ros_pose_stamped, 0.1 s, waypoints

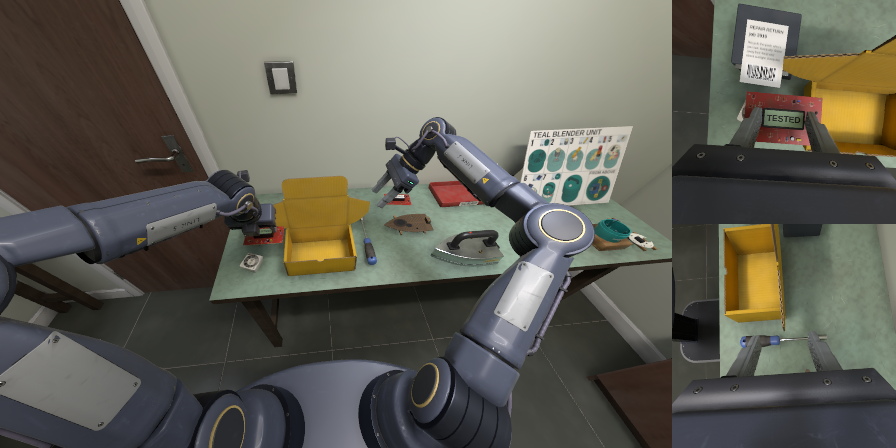R 566 -187 198, -1 55 -84, 100 1 0, 59. L 493 164 165, 40 1 -92, 1 -100 0, 55. Base. Camera 52 -8 645, 68 -6 -73, -9 -100 0
right_pose: {position: {x: 0.5656, y: -0.1869, z: 0.1981}, orientation: {x: -0.674, y: -0.682, z: -0.200, w: 0.203}}
right_gripper: {position: 0.0595}
left_pose: {position: {x: 0.4931, y: 0.1644, z: 0.1648}, orientation: {x: -0.979, y: -0.002, z: -0.203, w: 0.003}}
left_gripper: {position: 0.0553}
base: {forward: 0.0000, left: 0.0000, turn_left: 0.000}

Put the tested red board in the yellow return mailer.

right_pose: {position: {x: 0.5664, y: -0.1876, z: 0.1975}, orientation: {x: -0.674, y: -0.682, z: -0.200, w: 0.202}}
left_pose: {position: {x: 0.5007, y: 0.1058, z: 0.1564}, orientation: {x: -0.977, y: 0.003, z: -0.213, w: 0.002}}
left_gripper: {position: 0.0500}
base: {forward: 0.0002, left: 0.0003, turn_left: -0.001}
